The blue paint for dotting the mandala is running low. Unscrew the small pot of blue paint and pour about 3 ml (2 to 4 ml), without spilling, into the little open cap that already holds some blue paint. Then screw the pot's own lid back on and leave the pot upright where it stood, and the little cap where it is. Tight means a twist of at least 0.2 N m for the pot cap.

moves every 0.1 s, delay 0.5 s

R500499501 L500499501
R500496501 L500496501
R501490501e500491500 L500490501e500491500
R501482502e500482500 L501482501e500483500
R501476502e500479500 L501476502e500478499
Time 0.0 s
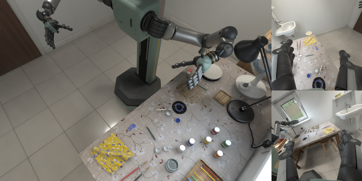C556 R391654447564511424425533442126t500425645i523574647m500574647r477574647e375632577 L560657377415537462467519593126t500576645i523426647m500426647r477426647e619676463

R500474501e500479500 L501474502e501477498
R500477501e500480500 L500477501e500479499
R500480501e500480500 L500480501e500480500
R500482501e500480499 L500482501e500481501
R501487501e499482499 L501487501e499485503
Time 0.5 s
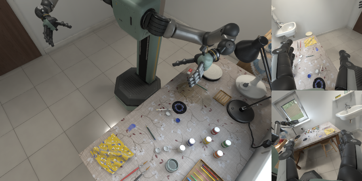C556 R391649447564511424425533443126t500425645i523574647m500574647r477574647e375628577 L560651377415537462467519593126t500576645i523426647m500426647r477426647e620671463

hold
hold
hold
hold
hold
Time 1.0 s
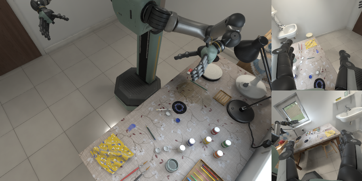C556 R391637447564511424425533443126t500425645i523574647m500574647r477574647e375617577 L560640377415537462467519593126t500576645i523426647m500426647r477426647e620660463

R500499502 Li500499500r500499500
Li500493497r500493497
Li500486493r500486493
Li500482490r500482490
Li500479486r500479486
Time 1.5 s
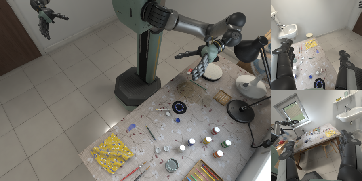C556 R391637447564511424425533443126t500425645i523574647m500574647r477574647e375615577 L560640377415537462467519593126t500576645i523426647m500426647r477426647e619658463

Li500484489r500484489
Li500490492r500490492
Li500495496r500495496
hold
Ri500501499r500501499 Li500497497r500497497
Ri500508497r500508497
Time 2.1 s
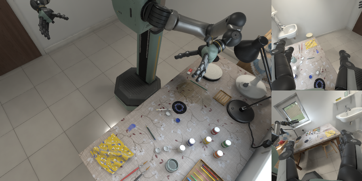C556 R391637447564511424425533443126t500425645i523574647m500574647r477574647e375615577 L561639377415537462467519593126t500576645i523408638m500426647r477408638e619658463

Ri500517492r500517492
Ri500524486r500524486
Ri500519487r500519487
Ri500514489r500514489
hold
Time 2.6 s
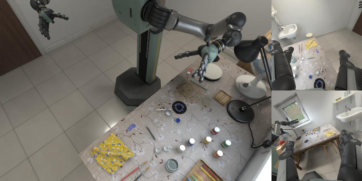C556 R391637447564511424425533443126t500425645i523574646m500574647r477574646e375615577 L561639377415537462467519593126t500576645i523400631m500426647r477400631e619658463

Lr500498498
hold
L500498501t500497500i500498498m500503500
L499497500499500499500t500494500m500506500r500497497e501496502
L499497499498500499500t500491500m500509500e502494503
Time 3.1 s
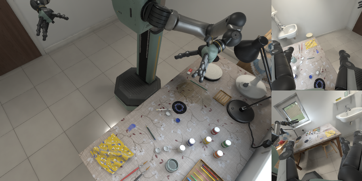C556 R391637447564511424425533443126t500424645i523599631m500574647r477599631e375615577 L561639377415537462467519593126t500576645i523400631m500426647r477400631e619658463

Lt500490500i500497497m500510500e501497502
L500498501t500490500m500511500
Lt500492500m500511500
Lt500493500m500511500
Lt500494500m500511500
Lt500494499m500511500
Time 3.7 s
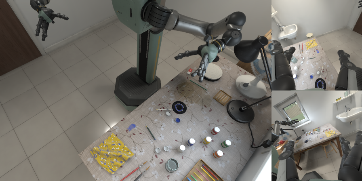C556 R391637447564511424425533443126t500424645i523602629m500574647r477602629e375615577 L560639376415537462467520592120t500570645i523401632m500432647r477401632e620656464

Lt500493499m500511500
Lt500492499m500512500
Lt500492500m500511500
Lt500491500m500505500
Lt500491500m500504500
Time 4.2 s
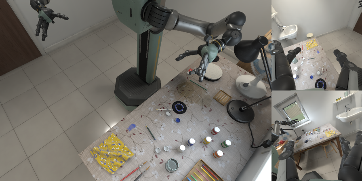C556 R391637447564511424425533443126t500424645i523602629m500574647r477602629e375615577 L560638376415537462467520592093t500558646i523401632m500448647r477401632e620656464

Lt500491500
L501499502t500491500
Lt500499500m500504500
L501499502t500492499i500498499m500515497r500498499
Lt500498500i500496497m500501500r500496497
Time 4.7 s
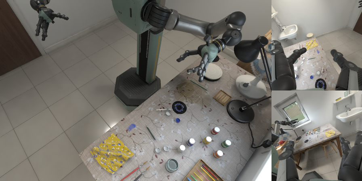C556 R391637447564511424425533443126t500424645i523602629m500574647r477602629e375615577 L560638376415537462467520592068t500549645i523401632m500463647r477401632e620656464

Lm500499500
Lt500498500m500492501
L500499501
L500498500499500499500
L500497497499499497500t500499500i500498498m500499500r500498498
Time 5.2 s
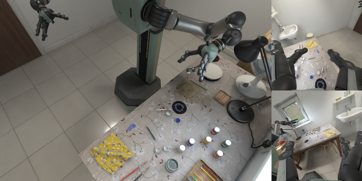C556 R391637447564511424425533443126t500424645i523602629m500574647r477602629e375615577 L560638376415537462467520592054t500540645i523401632m500468647r477401632e620656464

L500496494498498496500
L500494492497498495500e503487497
L500493490497497494500e503485498
L500492487496497493500e503483495
L498490485495497492500e503481491
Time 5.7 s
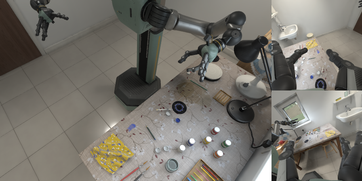C556 R391637447564511424425533443126t500424645i523602629m500574647r477602629e375615577 L560638376416537461467521592053t500537645i523399631m500466647r477399631e620656464

L496488482494496490500e502478491
L495486480493495490500e502476491
L493485478492496490500e501476488
L490484477491496489500e500475486
L486483475491496489500e498472484
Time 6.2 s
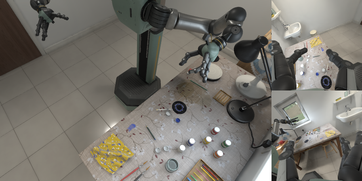C556 R391637447564511424425533443126t500424645i523602629m500574647r477602629e375615577 L560635370422544456466529589053t500536645i523399631m500466647r477399631e621649462

L482481474490497490500e496473481
L479481473489497490500e495474480
L475482472489497491500e492474477
L471482473489498492500e490475475
L466483473488498492500e489477474
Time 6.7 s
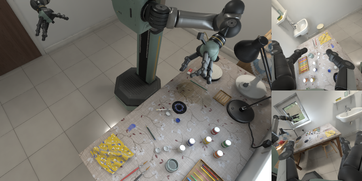C556 R391637447564511424425533443126t500424645i523602629m500574647r477602629e375615577 L557628358435551444468547582053t500536645i523399631m500466647r477399631e622635455

L462485474488499494500e487479473
L459488476488500496500e485482472
L457491478489500497500e483484471
L455494480489500498500e482488470
L454497482490500500500e481493469
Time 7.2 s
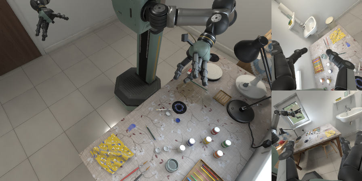C556 R391637447564511424425533443126t500424645i523602629m500574647r477602629e375615577 L544619342447551432475567570053t500536645i523399631m500466647r477399631e619620443

L455500484491499502500e481496470
L457503486492499504500e480499471
L459506488493499505500e481504472
L463510490494498506500e481508473
L467513491495497507500e482510475
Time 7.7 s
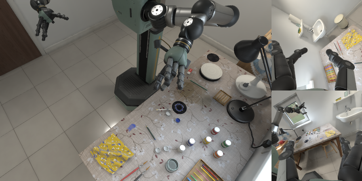C556 R391637447564511424425533443126t500424645i523602629m500574647r477602629e375615578 L521613327452540422481582554053t500536645i523399631m500466647r477399631e610610427

L472515492496497508500e483516476
L477518493498496508500e485518479
L483520494499494508500e486518482
L489521494499493509500e488521484
L494522494500493509500e490524486
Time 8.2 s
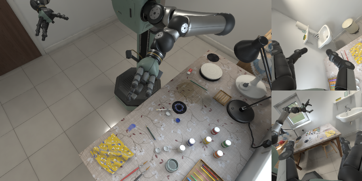C556 R391637447564511424425533443126t500424645i523602629m500574647r477602629e375615578 L497616319452526416475587542053t500536645i523399631m500466647r477399631e599610412

L499524495501492509500e492525489
L505525495502491508500e493523490
L509525496502490507500e495525493
L512525496502490507500e497525496
L515523497502490507500e497520498
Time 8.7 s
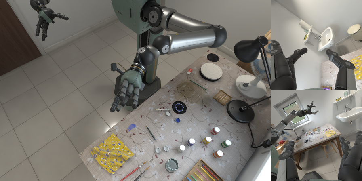C556 R391637447564511424425533443126t500424645i523602629m500574647r477602629e375615578 L485626314457516411458583535053t500536645i523399631m500466647r477399631e591619401

L517524498503490506500e500521499
L518522500503490505500e500523500
L520523500503490504500e501520501
L519519500502491503500e502516501
L519516501502492503500e502512503
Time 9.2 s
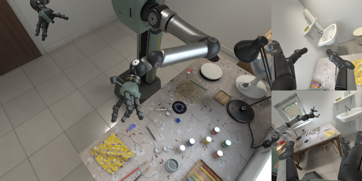C556 R391637447564511424425533442126t500424645i523602629m500574647r477602629e375615578 L488640310471514405440575529053t500536645i523399631m500466647r477399631e588631397

L517514502501493503500e501509504
L515512503501494502500e502508503
L512509502501495501500
L509506502501496501500
L506503502
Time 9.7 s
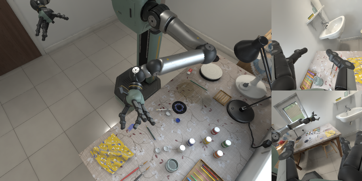C556 R391637447564511424425533443126t500424645i523602629m500574647r477602629e375615578 L497653308487517402429568521053t500536645i523399631m500466647r477399631e588641397

L504502502500499500500
hold
hold
hold
hold
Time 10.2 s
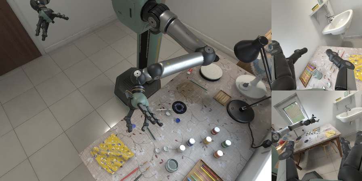C556 R391637447564511424425533442126t500424645i523602629m500574647r477602629e375615578 L504660309497519402425564515053t500536645i523399631m500466647r477399631e589645399

hold
hold
L502498502
hold
L502499502
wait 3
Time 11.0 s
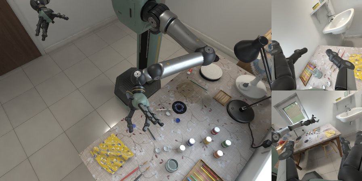C556 R391637447564511424425533443126t500424645i523602629m500574647r477602629e375615578 L505660309498519402425564514053t500536645i523399631m500466647r477399631e590645399

L501500502500500501500
L501501501501500502500
L502504500501501504500e501512504
L502506500502501506500e502517505
L503509500502500508500e501521506
L503509499502500510500e500525508
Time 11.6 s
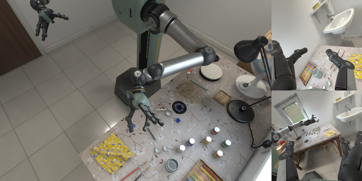C556 R391637447564511424425533443126t500424645i523602629m500574647r477602629e375615578 L505660309498519402425564514053t500536645i523399631m500466647r477399631e590645399

L505512498502500512500e500530511
L508511498501499513500e500533514
L512513498501498514500e498536517
L517513497500497515500e497537520
L522516498499495515500e495539523
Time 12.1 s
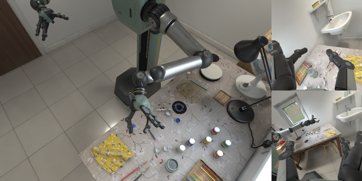C556 R391637447564511424425533442126t500424645i523602629m500574647r477602629e375615578 L505664308495522403418555517053t500536645i523399631m500466647r477399631e590653401

L528517499499493514500e493539525
L534520500499491514500e490539528
L539524503498489513500e488537530
L544528507498487511500e486535532
L548531511498485510500e484533533
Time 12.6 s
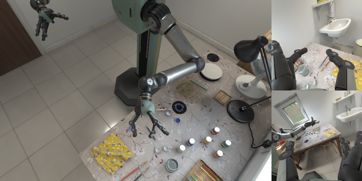C556 R391637447564511424425533442126t500424645i523602629m500574647r477602629e375615578 L511672306492523403406531515053t500536645i523399631m500466647r477399631e590673411

L549534515499484508500e482531534
L549536520500483506500e480528533
L548537524501483505500e480524532
L544538527502484504500e480520530
L540537529503484503500e480517527
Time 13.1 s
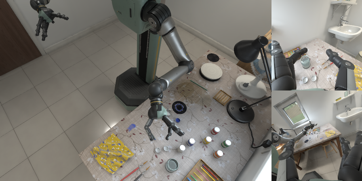C556 R391637447564511424425533442126t500424645i523602629m500574647r477602629e375615578 L532686308506521402400508495053t500536645i523399631m500466647r477399631e584695428

R501499501 L534532529504486501500e481514523
L529528528504488500500e483511520
L523524525503489500500e485508516
L517518519502492500500e488506511
L511512513502495500500
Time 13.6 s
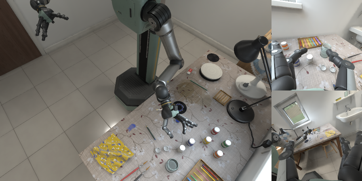C556 R391637447564511424425533442126t500424645i523602629m500574647r477602629e375615578 L558706320533525409406498466053t500536645i523399631m500466647r477399631e575709448

L506506507501497500500
hold
hold
hold
hold
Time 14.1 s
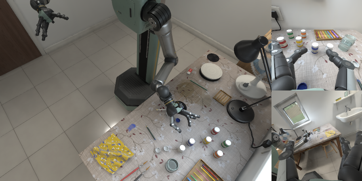C556 R391637447564511424425533442126t500424645i523602629m500574647r477602629e375615578 L572720333549530418414500449053t500536645i523399631m500466647r477399631e568715459

hold
L500500500
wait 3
R508508496508506499500t500503500m500498500 L504508492
R517517491517513498500t500506500m500494500e504492507 L509517484
R526526486525520498500t500509500m500491500e504488503 L512522480
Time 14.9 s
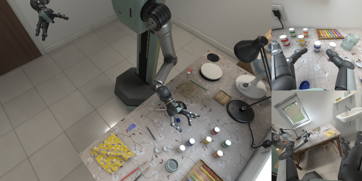C556 R391637447564511424425533442126t500424645i523602629m500574647r477602629e375615578 L572721334551530419415500447053t500536645i523399631m500466647r477399631e566715460

R530531485529523498500t500510500m500489500e502484492 L511521480
R527529486527522499500t500510500m500489500 L510518482
R521525488523519499500t500508500m500489500 L510512484
R515517491517513499500t500507499m500489499 L508507487
R510509495510508500500t500506499m500489499 L506504490
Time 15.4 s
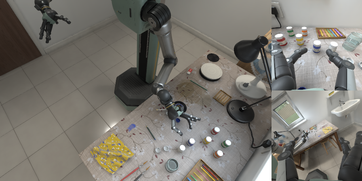C556 R395643444554523419420544460123t500429645i523602629m500570647r477602629e376613579 L575726329551530419415500447053t500536645i523399631m500466647r477399631e566715458

R506505499506505500500t500506500m500489500 L506502492
R503502500t500507500m500489500 L506501493
R502500500501501500500t500508500m500489500 L504500495
Rt500509500m500488500 L502500497
Rt500509500m500488500 L501499499
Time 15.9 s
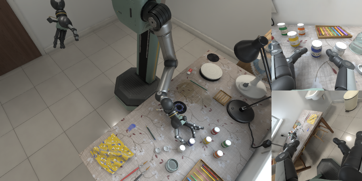C556 R406657437528556422416553509094t500441645i523602629m500553647r477602629e377602569 L580734320551531419415500447053t500536645i523399631m500466647r477399631e566714452

Rt500509500m500495500
Rt500509500m500495500
Rt500509500m500497500
Rt500509500
Rt500510500
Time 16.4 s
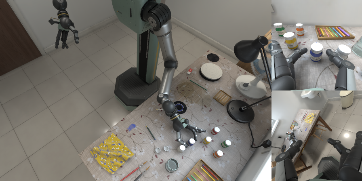C556 R408658436525559423416553514069t500450645i523602629m500537646r477602629e378599566 L582735317551531419415500447053t500536645i523399631m500466647r477399631e566714449

Rt500503499m500493499
Rt500511497i500497503m500482495r500497503
Rt500502500i500501500m500501500r500501500
Rt500503500m500505501
hold
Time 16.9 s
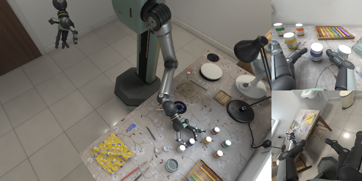C556 R408658436525559423416553514051t500462645i523602629m500530647r477602629e378599566 L582735317551531419415500447053t500536645i523399631m500466647r477399631e566714449

hold
R500499502
R500499503
hold
R501499502
